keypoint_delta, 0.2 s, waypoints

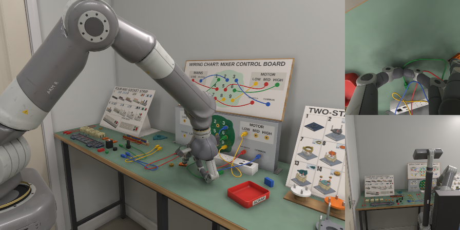R 119 403 761, 12 98 17, -37 -12 92, 0, tips 0 -9 158, 30 118 162, 0 9 161, -30 119 161. Base. Camera 416, 0 22 98, 100 1 0

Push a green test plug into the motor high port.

R486500480500500501501499502t500505497i500492506m500489493r500492506 B500500500
